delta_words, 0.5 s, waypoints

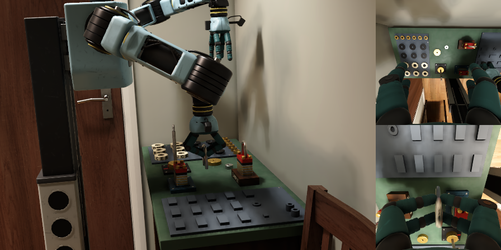R 31 394 1339, 0 100 0, -99 0 -14, 3, tips 19 -9 107, 19 10 108, -19 10 107, -19 -9 107. L 108 113 1635, 0 100 0, 14 0 -99, 112, tips 19 66 131, 19 -66 131, -19 -66 131, -19 66 131. Base. Camera 1305, -1 21 98, 100 5 0

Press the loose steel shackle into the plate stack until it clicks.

R left 76 up 9 away 69 tipaway 0 close 3t500510492i500483485m500484486r500516486 L away 1 tipaway 0
